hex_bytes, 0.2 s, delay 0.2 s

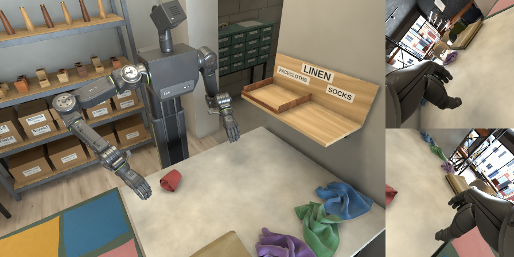R -272 765 634, 9 99 -6, 85 -10 -51, 65, tips 12 1 105, 18 78 105, 3 78 105, -11 78 102, -23 77 91. L 133 736 916, 13 97 -22, -15 24 96, 44, tips 12 -11 104, 18 -67 105, 4 -68 105, -11 -68 102, -23 -70 91. Base. Camera 907, -4 58 81, 100 8 0

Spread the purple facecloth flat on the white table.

81C7E67E67FA7FB80032C8008008008008008008008008008008008008008008008028257E780D7FF7FF7468008008008008008008008008008008008008008008008FE7C5800
